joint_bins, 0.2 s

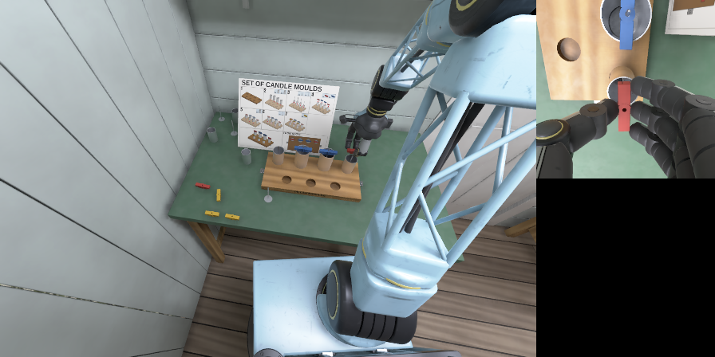R joints 11 16 -9 121 4 41 -10, 574 -167 130, 5 -1 -100, 98 -21 5, 12, tips 0 -20 175, 30 13 178, 0 15 178, -30 16 178. Torso joints 450. Base. Camera 13 200 745, 58 -3 -82, -5 -100 0

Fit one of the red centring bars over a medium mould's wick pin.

126 129 127 131 127 120 135 0 128 128 128 128 128 128 128 128 128 128 128 128 128 128 128 128
